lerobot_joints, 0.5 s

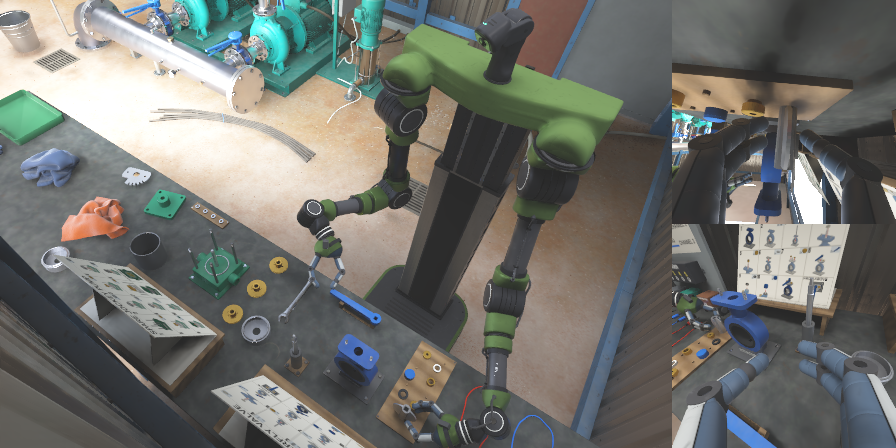R joints 25 -12 118 75 -103 29, 488 -176 1009, 77 48 -41, 53 -85 0, 32, tips 0 -25 145, 12 23 147, -12 23 147. L joints 25 20 60 -114 66 -24, 606 253 853, 3 -82 -57, 100 3 0, 34, tips 0 26 146, 12 -25 147, -12 -25 147. Torso joints 674. Base. Camera 1047 241 2207, -51 -35 -79, -60 80 3
{"right_j1.pos": 24.5, "right_j2.pos": -12.1, "right_j3.pos": 118.2, "right_j4.pos": 74.7, "right_j5.pos": -103.4, "right_j6.pos": 28.9, "right_grip.pos": 25, "right_thumb_x.pos": 0.0, "right_thumb_y.pos": -25.1, "right_thumb_z.pos": 145.4, "right_index_x.pos": 11.5, "right_index_y.pos": 23.5, "right_index_z.pos": 146.6, "right_middle_x.pos": -11.5, "right_middle_y.pos": 23.5, "right_middle_z.pos": 146.6, "left_j1.pos": 25.4, "left_j2.pos": 20.2, "left_j3.pos": 60.0, "left_j4.pos": -114.2, "left_j5.pos": 65.9, "left_j6.pos": -23.5, "left_grip.pos": 27, "left_thumb_x.pos": 0.0, "left_thumb_y.pos": 26.2, "left_thumb_z.pos": 145.5, "left_index_x.pos": 11.5, "left_index_y.pos": -25.0, "left_index_z.pos": 146.6, "left_middle_x.pos": -11.5, "left_middle_y.pos": -25.0, "left_middle_z.pos": 146.6, "t1.pos": 673.9, "forward.pos": 0.0, "left.pos": 0.0, "turn_left.pos": 0.0}

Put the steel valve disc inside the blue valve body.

{"right_j1.pos": 24.5, "right_j2.pos": -12.1, "right_j3.pos": 118.2, "right_j4.pos": 74.7, "right_j5.pos": -103.4, "right_j6.pos": 28.9, "right_grip.pos": 25, "right_thumb_x.pos": 0.0, "right_thumb_y.pos": -25.4, "right_thumb_z.pos": 145.5, "right_index_x.pos": 11.5, "right_index_y.pos": 23.8, "right_index_z.pos": 146.7, "right_middle_x.pos": -11.5, "right_middle_y.pos": 23.8, "right_middle_z.pos": 146.7, "left_j1.pos": 25.4, "left_j2.pos": 20.3, "left_j3.pos": 59.8, "left_j4.pos": -114.2, "left_j5.pos": 65.8, "left_j6.pos": -23.7, "left_grip.pos": 13, "left_thumb_x.pos": 0.0, "left_thumb_y.pos": 16.9, "left_thumb_z.pos": 145.5, "left_index_x.pos": 11.5, "left_index_y.pos": -15.9, "left_index_z.pos": 146.7, "left_middle_x.pos": -11.5, "left_middle_y.pos": -15.9, "left_middle_z.pos": 146.7, "t1.pos": 673.9, "forward.pos": 0.0, "left.pos": 0.0, "turn_left.pos": 0.0}
